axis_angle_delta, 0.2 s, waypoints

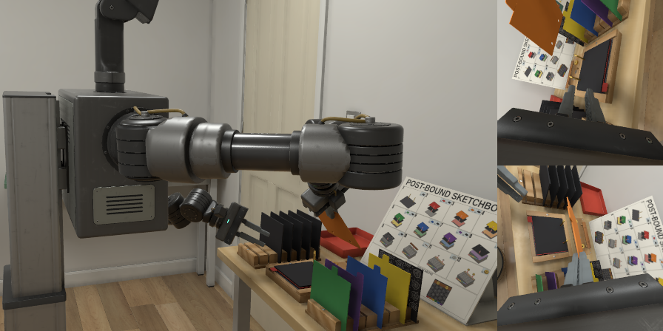R 547 -140 228, 54 49 -68, 79 -2 61, 1. L 474 76 103, 76 -52 -38, -45 0 -89, 20. Base. Camera -143 -1144 544, 41 89 -17, 91 -41 3

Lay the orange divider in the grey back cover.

right position: -0.9 2.0 -0.8; rotation: -0.03 -1.00 0.08 6.4; gripper: 0.0
left position: 0.2 1.4 2.1; rotation: 0.05 1.00 -0.05 6.5
base: 0.0 0.0 0.0
